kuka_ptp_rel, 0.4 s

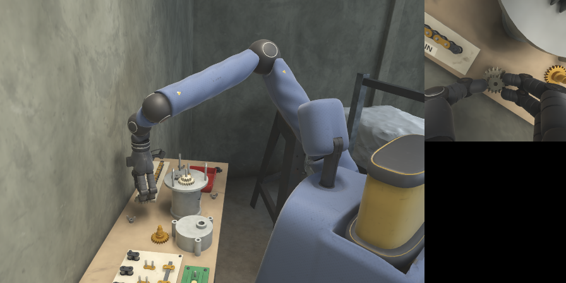R joints 141 -5 -110 98 -56 47 34, 575 270 70, 1 0 -100, -96 27 0, 24, tips 0 -26 159, 15 21 160, -15 21 160. Torso joints 301. Base. Camera -308 811 695, 66 -65 -38, -69 -72 4

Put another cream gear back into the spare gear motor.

PTP_REL {A1 3.12, A2 3.17, A3 4.96, A4 -2.41, A5 -9.91, A6 4.97, A7 25.80}
GRIP(9.8)
